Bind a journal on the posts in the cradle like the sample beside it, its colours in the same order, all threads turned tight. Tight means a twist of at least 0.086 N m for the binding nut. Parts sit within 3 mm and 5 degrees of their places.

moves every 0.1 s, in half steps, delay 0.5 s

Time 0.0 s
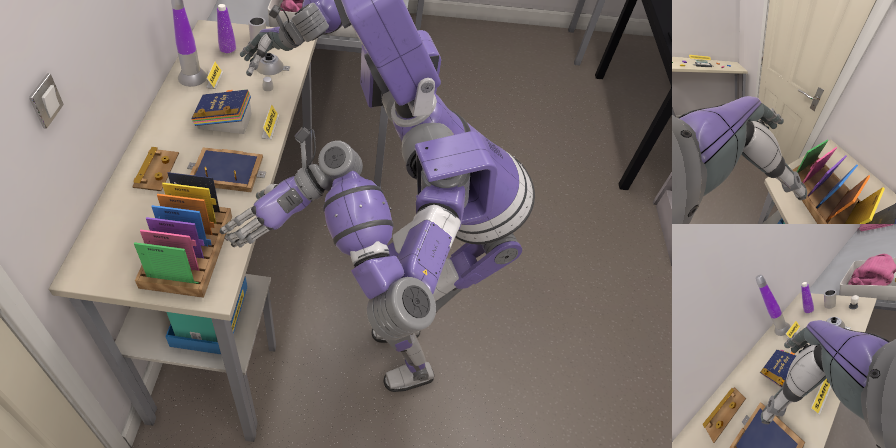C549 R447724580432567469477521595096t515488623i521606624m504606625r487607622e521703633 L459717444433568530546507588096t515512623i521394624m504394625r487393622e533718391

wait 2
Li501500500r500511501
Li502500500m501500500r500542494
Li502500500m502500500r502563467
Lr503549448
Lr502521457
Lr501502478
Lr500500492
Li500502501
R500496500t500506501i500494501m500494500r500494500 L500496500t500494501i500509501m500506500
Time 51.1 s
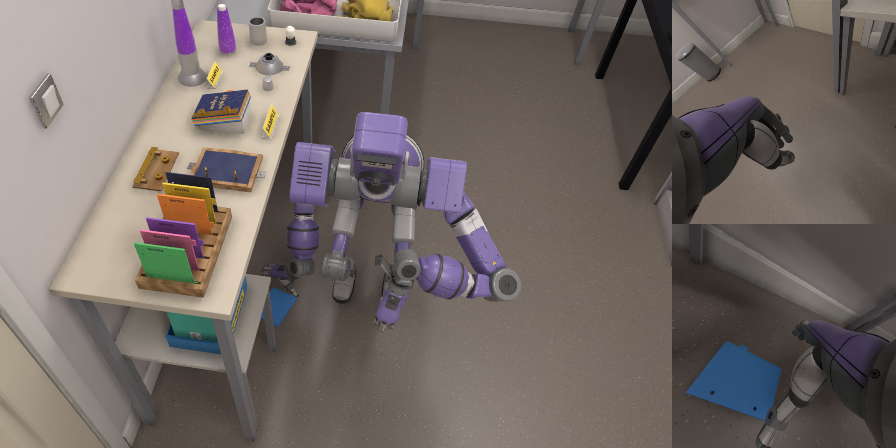C549 R453975574500600500416500555096t516465608i521629607m504630609r488630605e479867604 L542879482500597522536479591013t515467625i524439626m506440625r490460566e624849493

R490526484500496500500t500502501i500499501m500499500r500497502
R490528482500494500500t500496497i500497501m500497501
R490526484t500494496i500498501m500499501
R490526484500496500500t500501501
R490526484500494500500t500504502m500501500
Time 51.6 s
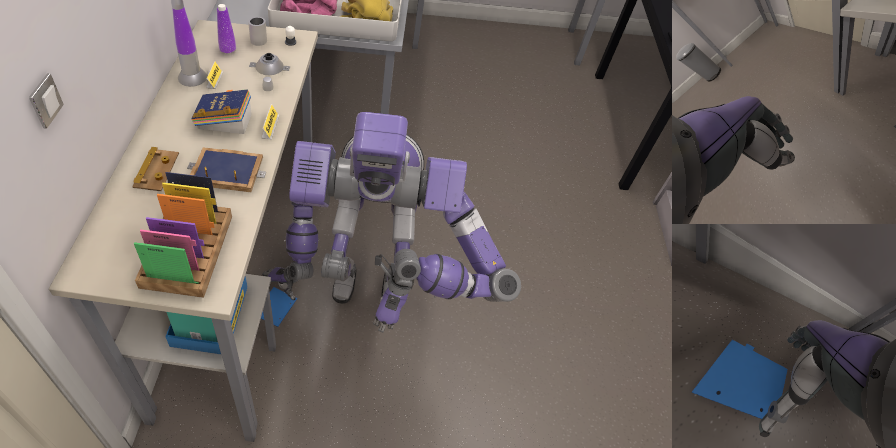C549 R452980572500600500415500553096t515479618i521616618m504616620r488617616e478870600 L542879482500597522536479591013t515467625i524439626m506440625r490460566e624849493

R490526484t500501500
R491524486500496500500t500502501i500501500m499500500
R494518487t500503501i500499501m500498501
R496512493500498500500t500501500i500500501m500499500
Rt500501500i500498501m500499500
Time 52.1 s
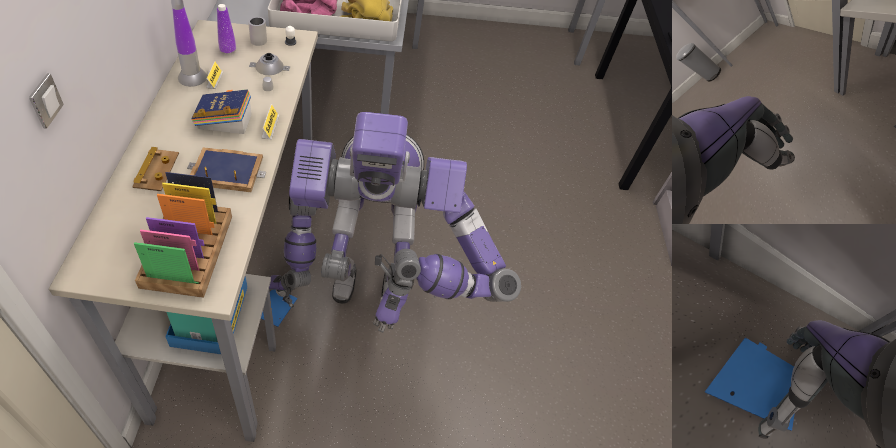C549 R449987567500600500413500549096t515478618i521613620m504614621r488614618e478874592 L542879482500597522536479591013t515467625i524439626m506440625r490460566e624849493

Ri500500499m500501500
Ri500500499
hold
hold
R501506502504500499500
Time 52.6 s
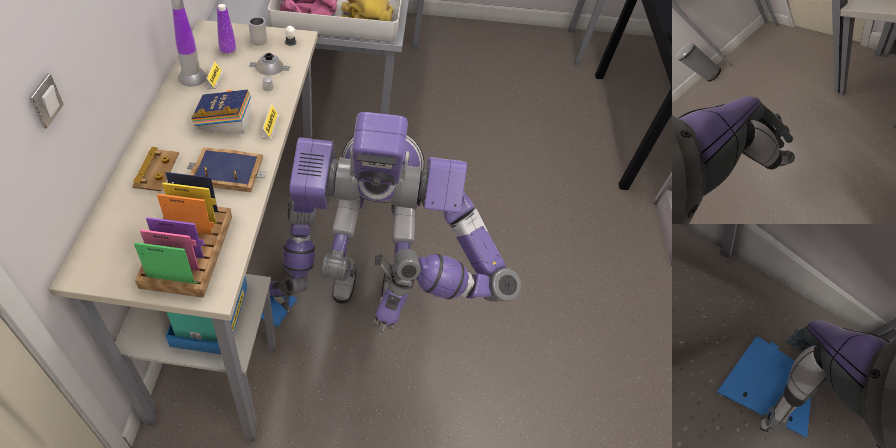C549 R448991565500600500412500547096t515480618i521613621m504613621r488614618e477877586 L542879482500597522536479591013t515467625i524439626m506440625r490460566e624849493

R501512504508500497500
R503518503511500496500
R503522503512500498500
R503520501508498499500
R503514501506498498500
R501510502
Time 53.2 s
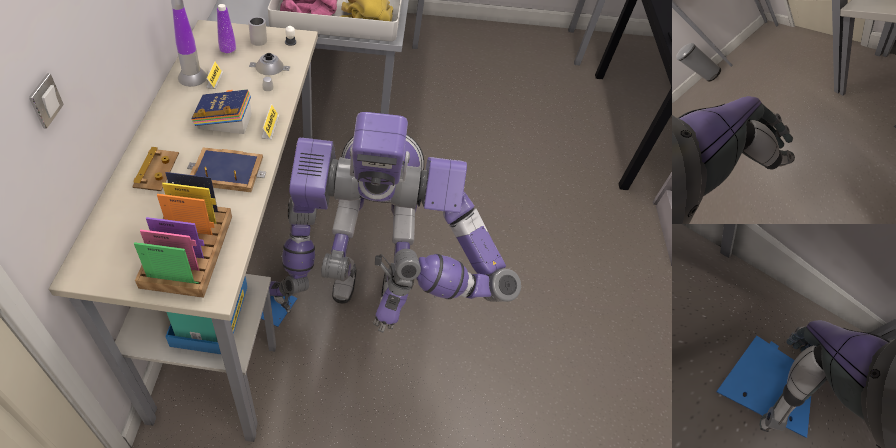C549 R448992565501600502412500547096t515481619i521613620m504614621r488614618e477877584 L542879482500597522536479591013t515467625i524439626m506440625r490460566e624849493

R500506500
R500504500
hold
hold
Rt500501501i500499501m500496502r500497502
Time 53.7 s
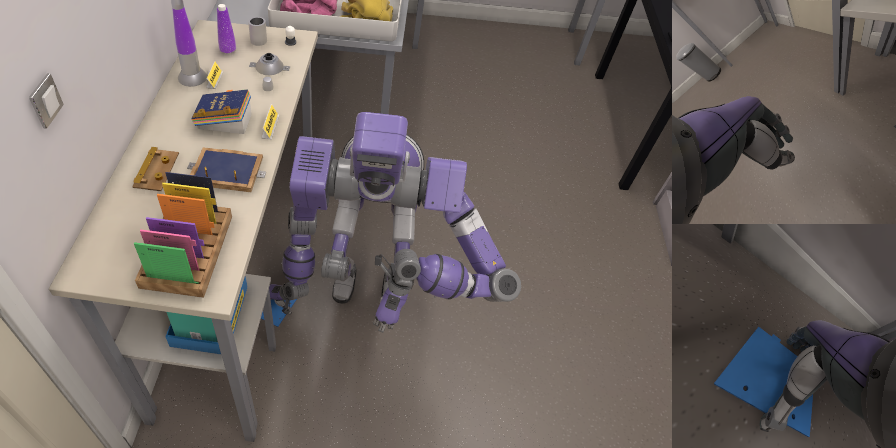C549 R448997566503600509411498546096t515481619i521613620m504614621r488614618e478880576 L542879482500597522536479591013t515467625i524439626m506440625r490460566e624849493

Rt500503502i500497502m500494503r500495503
Rt500504503r500495503
R500500500t500504503i500496503
Rt500503501i500499501m500497501
Rt500509502i500495501m500495501r500495501
Rt501515504i500491503m500493502r499500500
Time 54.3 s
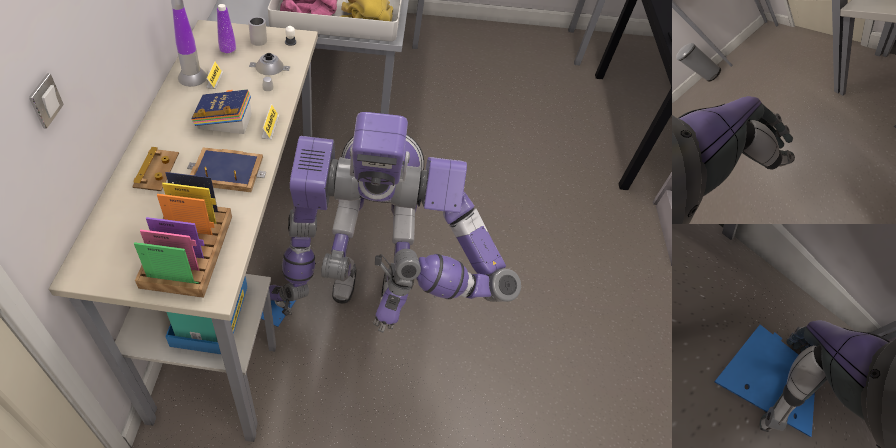C549 R448997566503600509411498546096t515481619i521613620m504613622r488613619e478880575 L542879482500597522536479591013t515467625i524439626m506440625r490460566e624849493

Rt501508503i500497501r500494500
Rt501509503
hold
Rt500507502i500499500m500497501
Rt500506502
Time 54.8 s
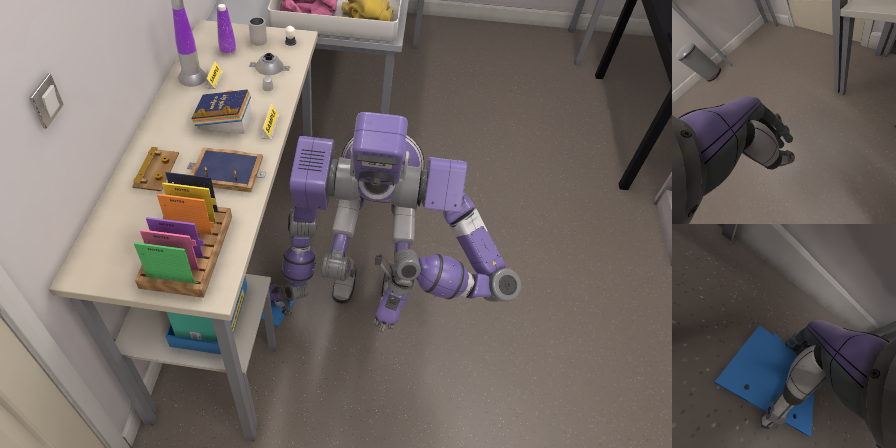C549 R448997566503600509411498546096t514484621i521607624m504610624r488606621e478880575 L542879482500597522536479591013t515467625i524439626m506440625r490460566e624849493

Rt500505502i501500500
Rt501504501m500498501
hold
Rt501503501i500501500
hold
R502502499
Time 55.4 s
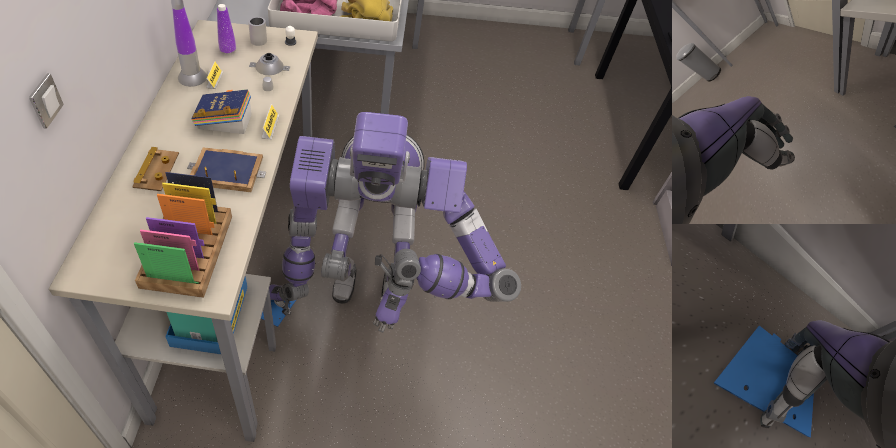C549 R448997566502600509411498546096t514484621i521606624m504608625r488601621e478880576 L542879482500597522536479591013t515467625i524439626m506440625r490460566e624849493

R502498499
R500496500
R500494500
R500492500t500501500
R500488500t500501500m500500499r500507500
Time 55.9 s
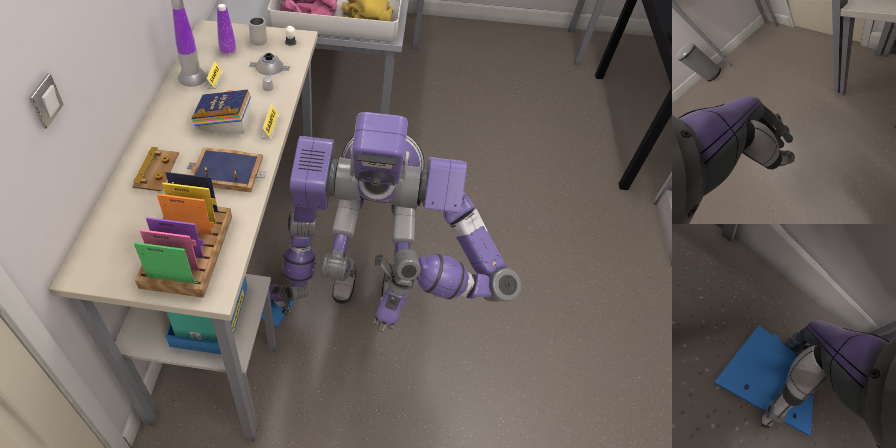C549 R448997566502600510411498546096t515485622i521608623m504609625r488601621e478880576 L542879482500597522536479591013t515467625i524439626m506440625r490460566e624849493

R500486500m500501499r500506500
R500484500r500505499
R500484500
R500482500r500501500
R501484502e491492522
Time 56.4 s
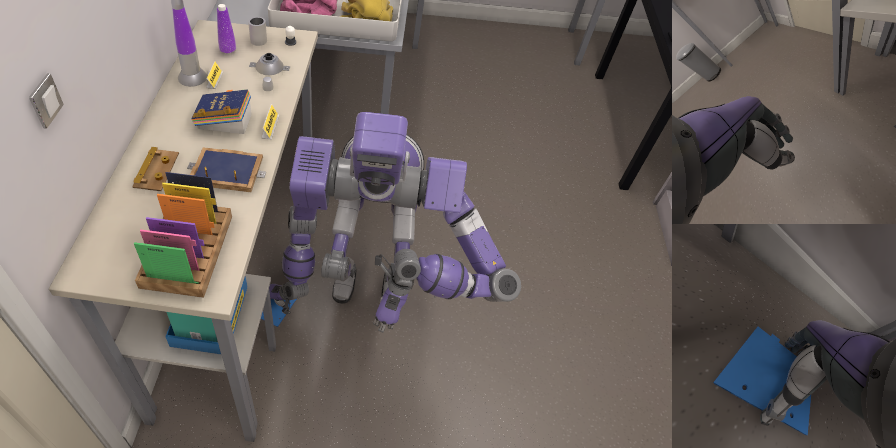C549 R448995566503600509411498546096t515487622i521607624m504607625r488604621e478879579 L542879482500597522536479591013t515467625i524439626m506440625r490460566e624849493

R500488500
R500492500
R500496500
hold
hold
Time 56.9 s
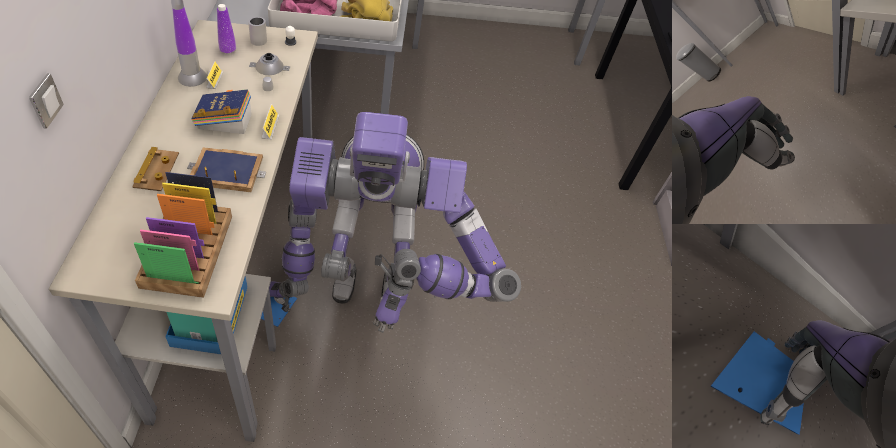C549 R448990566503600509411498546096t515487622i521607624m504608625r488609621e477877585 L542879482500597522536479591013t515467625i524439626m506440625r490460566e624849493

hold
R500502500t500494497i500506497m500506497r500506496
R500504500t500493496i500507496m500507496
R500508500502502499500i500505497
R500512500503502497500i500502498
R497514499503500497500
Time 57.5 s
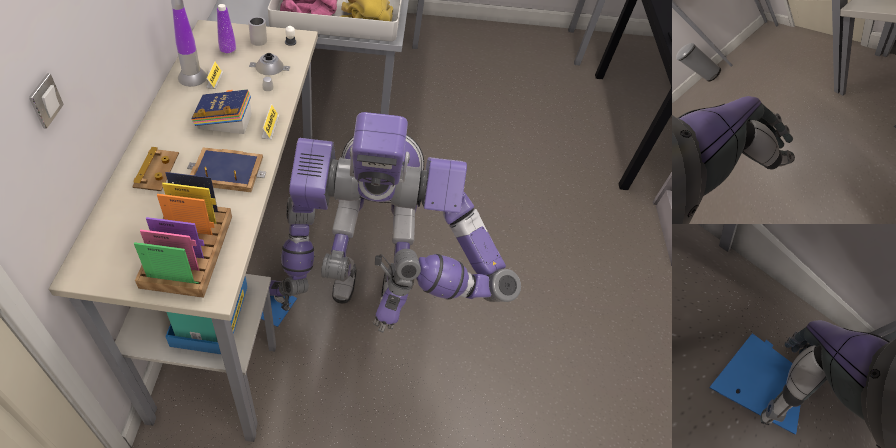C549 R448989566503600509411498546096t515487622i521607624m504608625r488609621e476877586 L542879482500597522536479591013t515467625i524439626m506440625r490460566e624849493

R498514501504500499500
R500514500504500499500
R500512500504500499500
R500510500
R500506500501500497500
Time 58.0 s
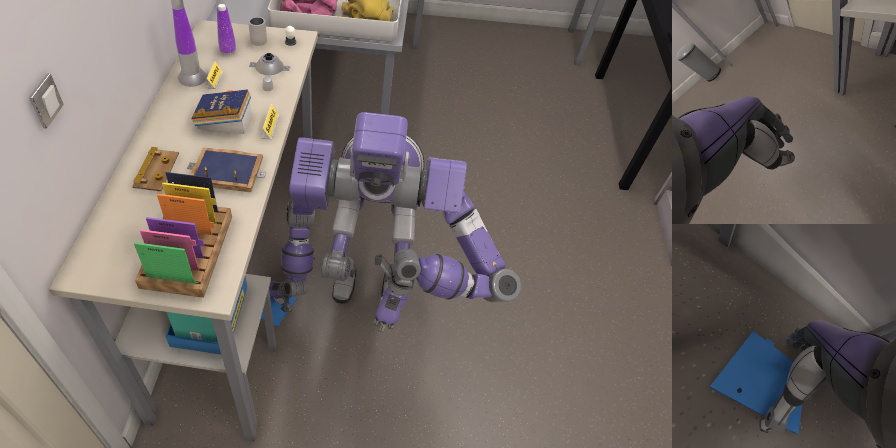C549 R448992566504599511411499547096t515480618i521613620m504615621r488615617e476878583 L542879482500597522536479591013t515467625i524439626m506440625r490460566e624849493

R498506501
R498506501
R500508500
R500510500
R500510500
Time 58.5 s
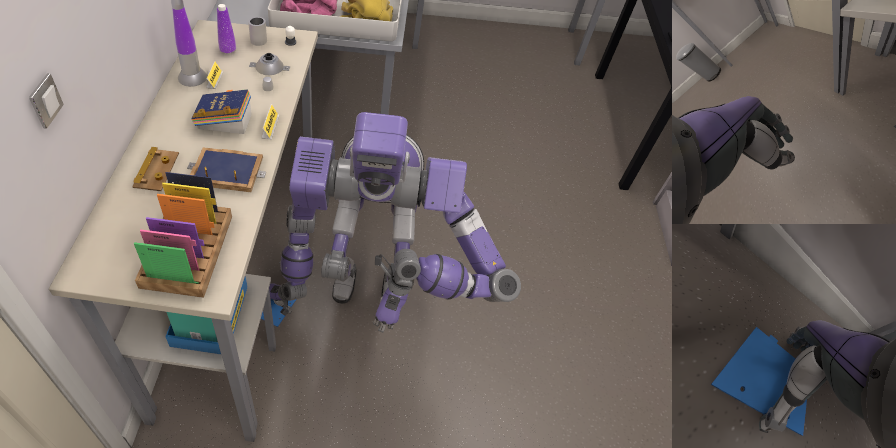C549 R448995567506599513412499547096t515480618i521614619m504615621r488615617e477879578 L542879482500597522536479591013t515467625i524439626m506440625r490460566e624849493

R502506499
hold
R500502500
Rt500501501i500498501m500497502r500498502
Rt500504503i500496503m500495503r500495503
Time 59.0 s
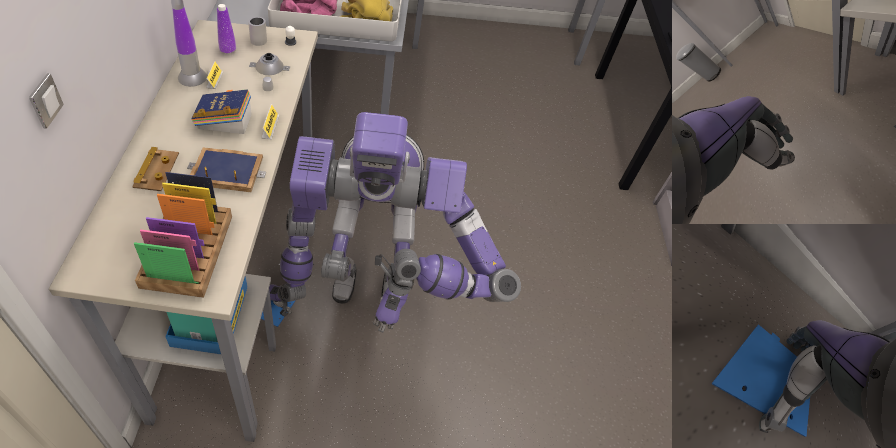C549 R448997567506599514412499547096t515480618i521614619m504615621r488615617e477880575 L542879482500597522536479591013t515467625i524439626m506440625r490460566e624849493

Rm500495503r500495503
Rt500505503i500495503m500495503r500495502
R500500500i500496501m500497500
Rt500511503i500493502m500495501r500495501
Rt500516503i500492502m500494500
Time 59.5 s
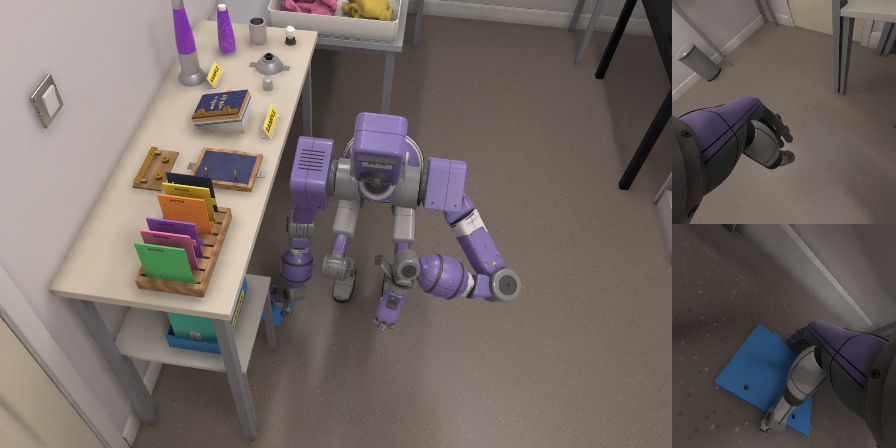C549 R448997567506599513412499547096t515481619i521612621m504612622r488613619e477881574 L542879482500597522536479591013t515467625i524439626m506440625r490460566e624849493

Rt500511502i500495502m500497501
Rt501514503i500491503m501496501
Rt501507502i500493502m501498501
Rt501503501i500495502
Rt501504501m500499500
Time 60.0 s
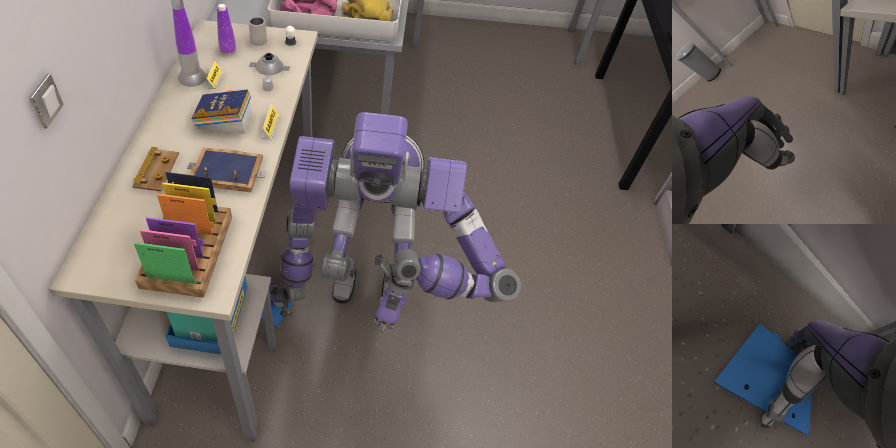C549 R448997566506599514412499547096t515486622i521608623m504609624r488605621e477880574 L542879482500597522536479591013t515467625i524439626m506440625r490460566e624849493

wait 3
R500500500
R500496500
R500494500
R498494501t500503501i499493502m500498501r500499500
R500492500
R501490502t500504501i500498501r500504500
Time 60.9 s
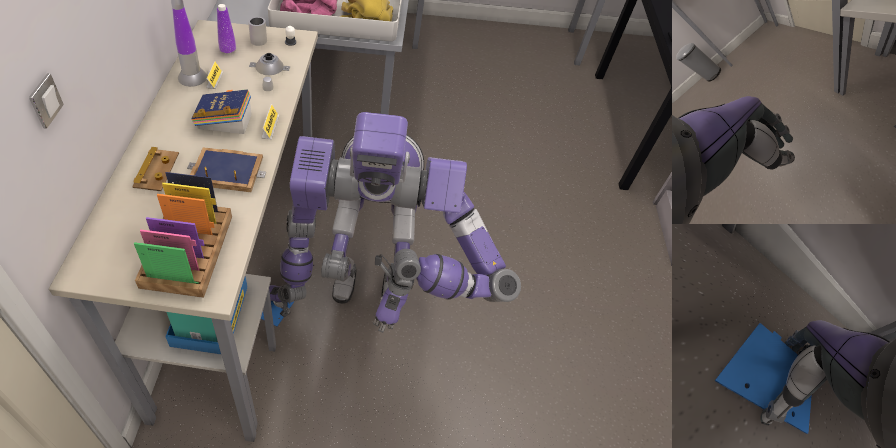C549 R448997566506599513411499547096t515487622i521609623m504609623r488604621e477880575 L542879482500597522536479591013t515467625i524439626m506440625r490460566e624849493

R501488502t500507502i500498501m500498501
R500486500t500496499i500504499m500501500
R500486500m500501500
hold
hold
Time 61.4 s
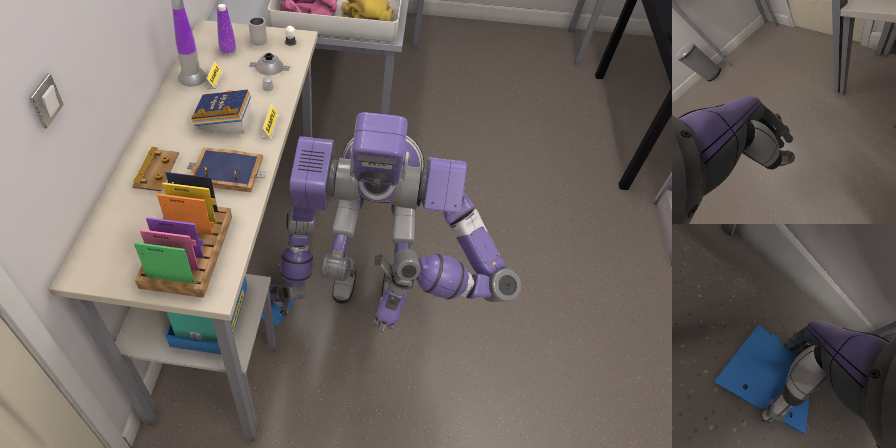C549 R448995566506599513412499547096t516490623i521603625m504607624r488604621e477879578 L542879482500597522536479591013t515467625i524439626m506440625r490460566e624849493

R500500500
hold
hold
hold
hold
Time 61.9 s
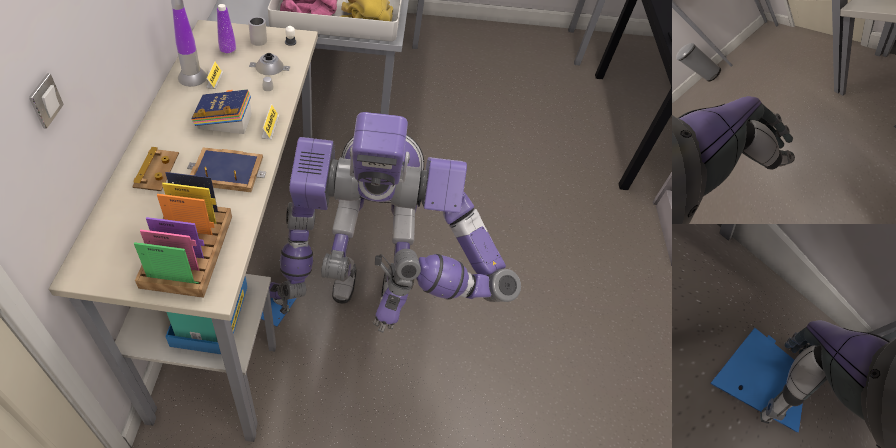C549 R448992567506599513412499547096t516487622i521607624m504607625r488608621e476878581 L542879482500597522536479591013t515467625i524439626m506440625r490460566e624849493

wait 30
Rt500502501i500498501m500497501r500496500
R500502500t500498499i500502499m500502499r500502499
R498506501498500501500t500492496i501509495m500508496r500508496
R498508501497500503500i500508496
R499510503495500504500t499495497
R500508500i500501499
R498506501498500501500
R500506500
R501508502
R500508500
R500510500
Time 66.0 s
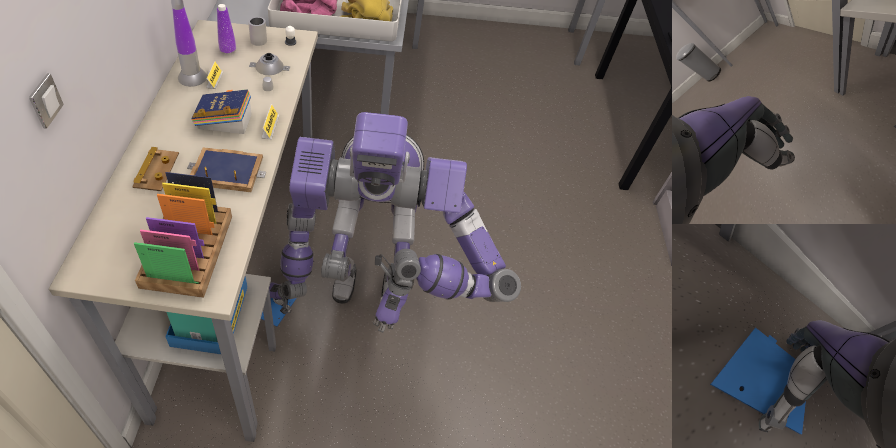C549 R448994567504599511412499547096t515480619i521614620m504614621r488615617e477879580 L542879482500597522536479591013t515467625i524439626m506440625r490460566e624849493

R499510498
R500506500t500503502i500497502m500497502r500496502
R500502500t500502501i500499501m500499500
Rt501506502i500496501m500498500r500496502
Rt501502501i500498501
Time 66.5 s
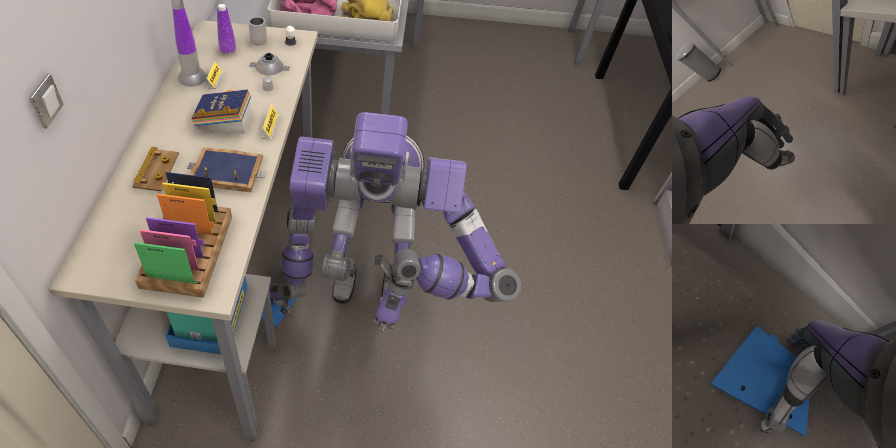C549 R448996567504599510412499547096t515480618i521614619m504614621r488615617e477880577 L542879482500597522536479591013t515467625i524439626m506440625r490460566e624849493

Rt500503501i500497501m500498501
Rt500505501i500496501m500498501
Ri500497501
Rt500504501r500496502
Rt500502501
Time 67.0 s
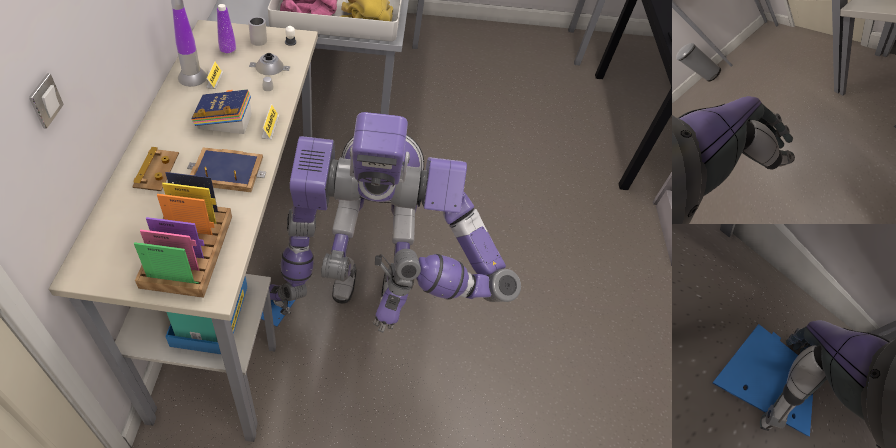C549 R448997567504599510412499547096t515484620i521611621m504612621r488610620e477880576 L542879482500597522536479591013t515467625i524439626m506440625r490460566e624849493

R502502499501502502500i500497501
R504502501501506502500
R508502499500512500500t501503501m500499501
R513502500500518500500i500496502
R518502498500522500500
R520502495501526502500i499494502m500498500r500499500
R520504495501528502500t502501501m500497501
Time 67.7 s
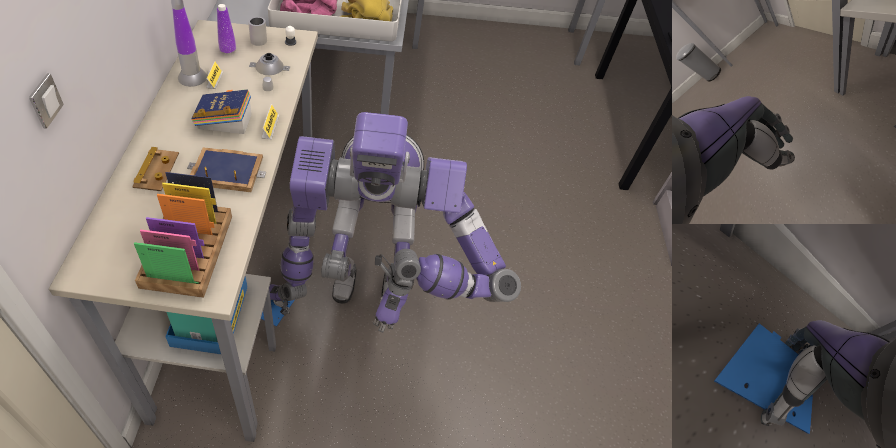C549 R448997567504599510412499548096t514486621i521609622m504610622r488606622e477880576 L542879482500597522536479591013t515467625i524439626m506440625r490460566e624849493

R520504497500528500500t503501501i499494502r500499500
R522504497500528500500
R520502497500526500500
R520502497500528500500t503501500i499497501m500499500
R520504497500528500500t502500500i499498501m500501500
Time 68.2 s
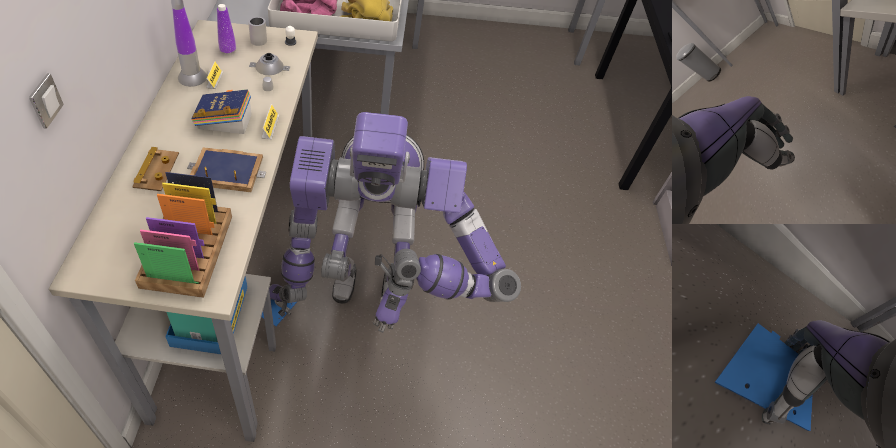C549 R451997567505599510422498562096t513488622i521609622m504610623r488606622e479881573 L542879482500597522536479591013t515467625i524439626m506440625r490460566e624849493

R520504497500528500500t501499500
R521504495500528500500t501498500i499498501
R521502495500528500500t501499499
R520502497500528500500t501499499i500499500
R520502497500528500500
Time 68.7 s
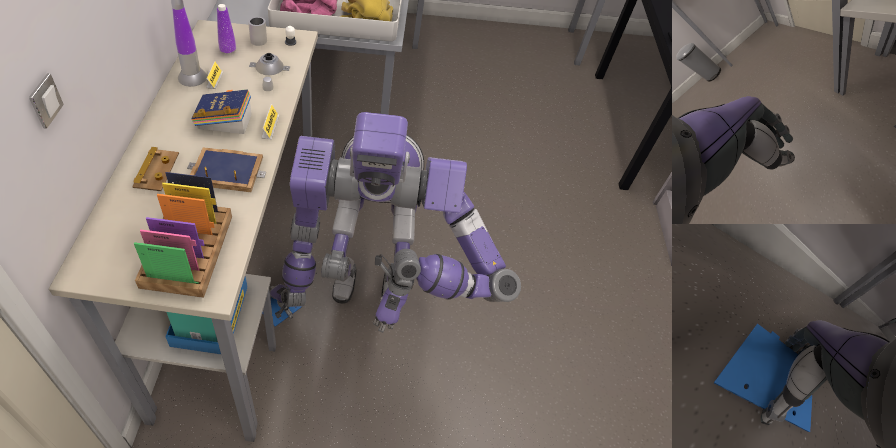C549 R455997566507599508439498579096t515487622i521609622m504609623r488605622e481882570 L542879482500597522536479591013t515467625i524439626m506440625r490460566e624849493

R520502497500528500500m500499500
R520502497500528500500t500504501i500497501m500498500
R518502498500528500500t500506502i500496502m500497501
R518502498499524498500
R516502499500520500500
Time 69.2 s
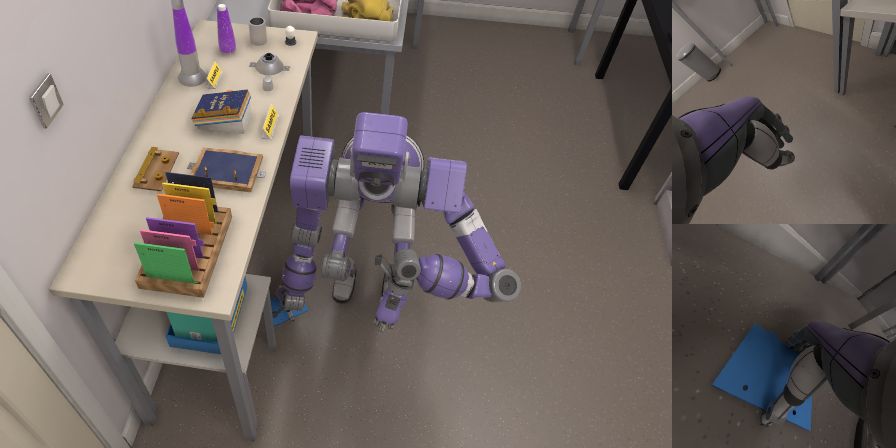C549 R460997566509599506460498592096t515484621i521609622m504611623r488605622e482882566 L542879482500597522536479591013t515467625i524439626m506440625r490460566e624849493

R514502497500516500500t500503501r500499500
R509502497502512499500t500501500i500497501m500498500
Rt499500500i500499500m500499500
Rt500499500i500501500m500501500r500501500
Rt500498499i500501499m500502499r500503500
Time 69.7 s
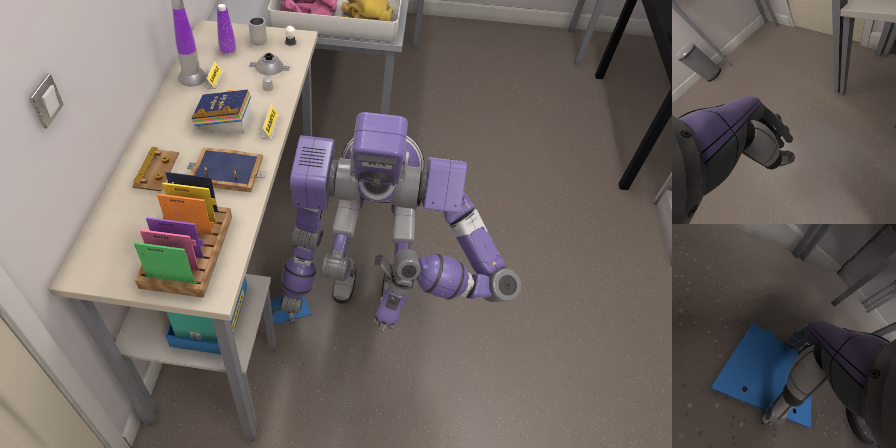C549 R464997566510599503482499598096t515487622i521609623m504611623r488605622e483883565 L542879482500597522536479591013t515467625i524439626m506440625r490460566e624849493

R502502499500500500500t500498499i500502499m500502499r500503499
Rt500497498i500502498m500503498r500503499
R502502499t500494497i500506496m500505497r500507496
Rt498492496i500505497m500503498r500509495
Rt499493496
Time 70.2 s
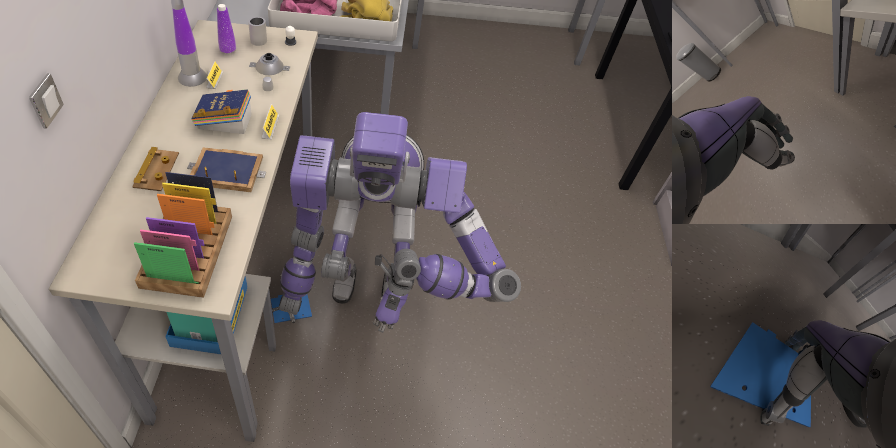C549 R465997565510599503488498599096t515486622i522611622m504612623r488606622e483883564 L542879482500597522536479591013t515467625i524439626m506440625r490460566e624849493

Rt500497499i499500500r500504498
Rt501500500
hold
hold
R500496500
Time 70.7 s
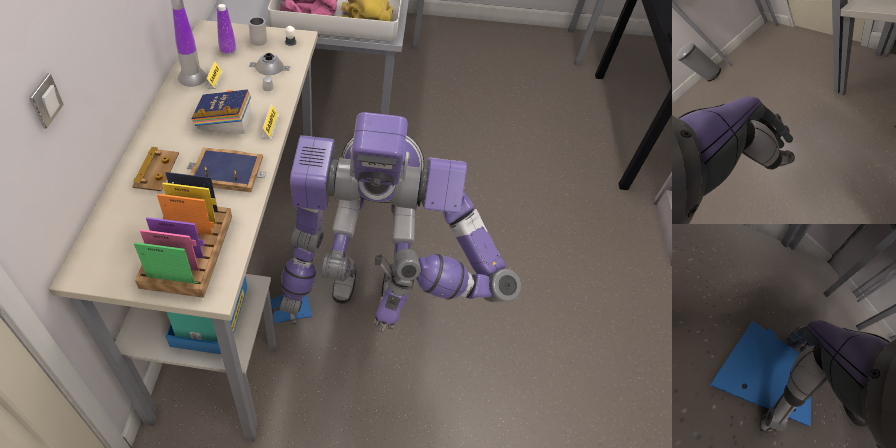C549 R466997565510599503488499599096t514477617i522616618m504616620r488615617e483883563 L542879482500597522536479591013t515467625i524439626m506440625r490460566e624849493

R500490500
R500484500
R499480498500498500500
R497478497498490501500
R493478492498480501500
R488480489499468503500
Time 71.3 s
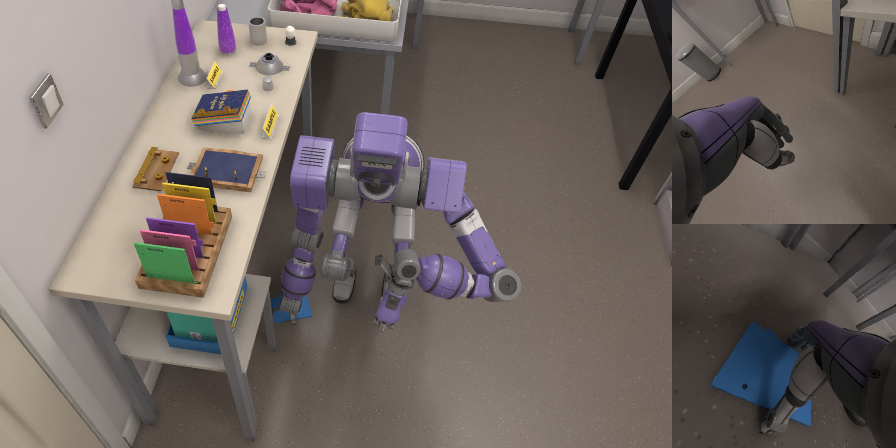C549 R466997565510599503488498599096t515478617i521616618m504616620r488617616e483883565 L542879482500597522536479591013t515467625i524439626m506440625r490460566e624849493

R484482484497460503500e496492533
R482484485495456504500
R482484483495454504500
R484484484497456503500
R482482485498456505500
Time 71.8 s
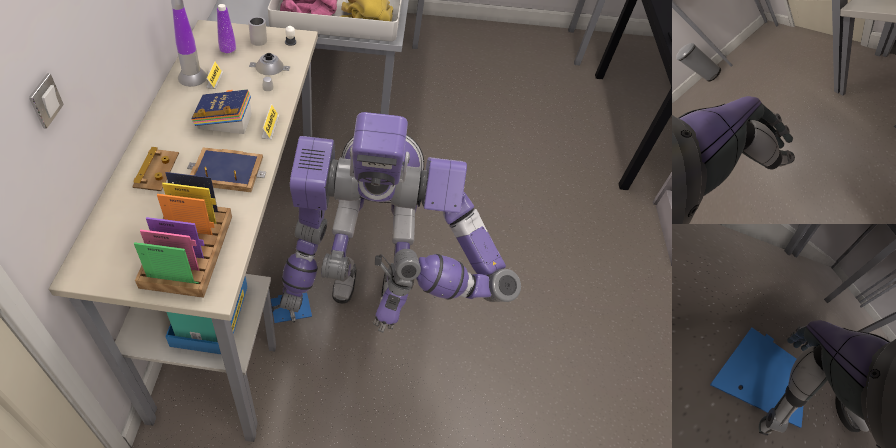C549 R464991564509600503478499598096t515478617i521616618m504616620r488617616e486881573 L542879482500597522536479591013t515467625i524439626m506440625r490460566e624849493

R482482483496454506500
R482484483495454504500
R484484484497458503500
R485486486497462503500
R488488489497470503500
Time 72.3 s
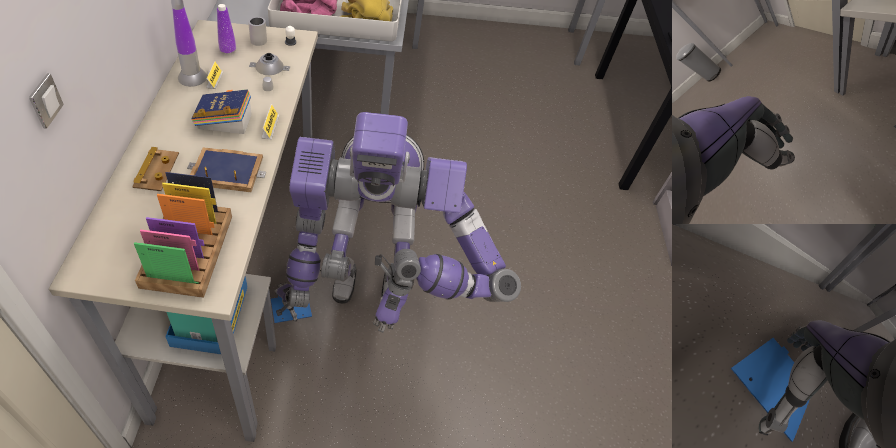C549 R460987560505600503442501581096t515478617i521616618m504616620r488617616e484879582 L542879482500597522536479591013t515467625i524439626m506440625r490460566e624849493

R491492492498478501500
R497496497498490501500
hold
hold
hold
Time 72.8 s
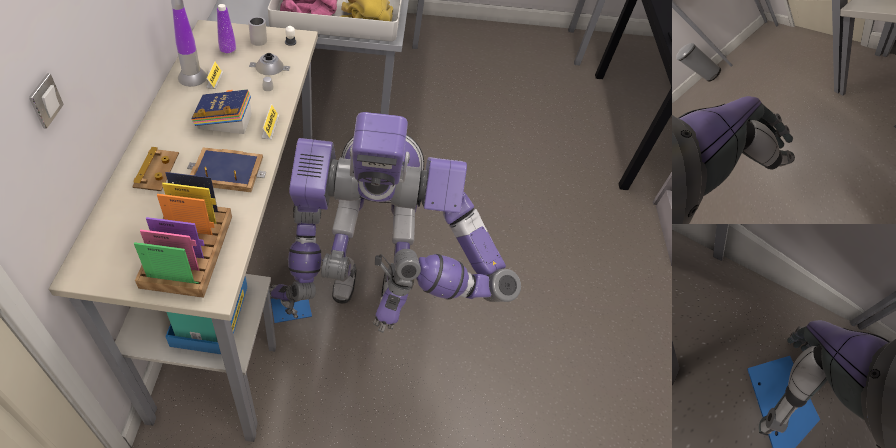C549 R455982556501600501416500553096t515478617i521616618m504616620r488617616e481876589 L542879482500597522536479591013t515467625i524439626m506440625r490460566e624849493

hold
hold
R497500499
hold
R498500501
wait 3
